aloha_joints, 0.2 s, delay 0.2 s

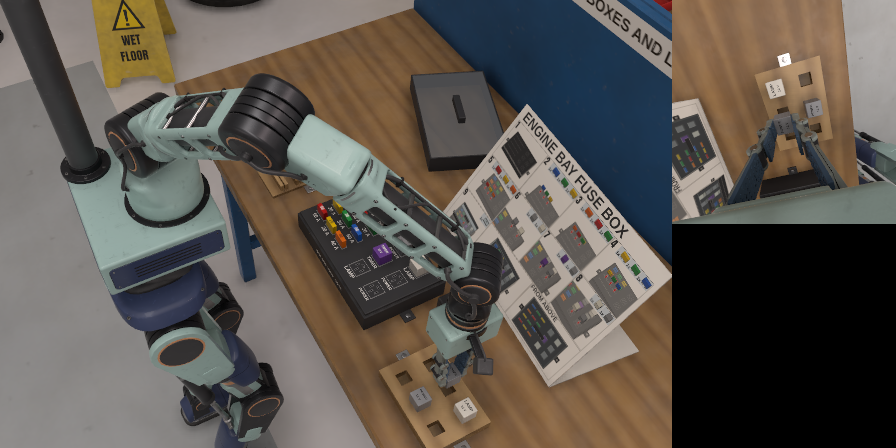R joints 72 49 24 87 -24 49 -130, 342 -465 84, 0 1 -100, -100 0 0, 27. Torso joints 428. Base. Camera -72 -873 1156, 28 56 -78, 89 -45 -1
[1.258, 0.864, 0.414, 1.519, -0.414, 0.855, -2.272, 0.19, 0.428, 0.000, 0.000, 0.000]

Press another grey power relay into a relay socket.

[1.228, 0.676, 0.453, 1.729, -0.371, 0.836, -2.181, 0.01, 0.427, 0.000, 0.000, 0.000]
